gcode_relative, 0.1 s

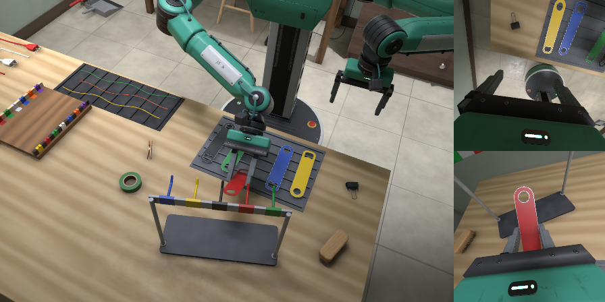R 809 93 113, 81 7 -58, 5 -100 -5, 39. L 529 315 218, 0 0 -100, 0 -100 0, 110. Camera 1309 238 887, -58 -21 -79, -37 93 3

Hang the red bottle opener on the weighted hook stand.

T1 G91 G1 X0.0 Y1.8 Z5.3 A0.1 B-4.1 C0.9 S24.8
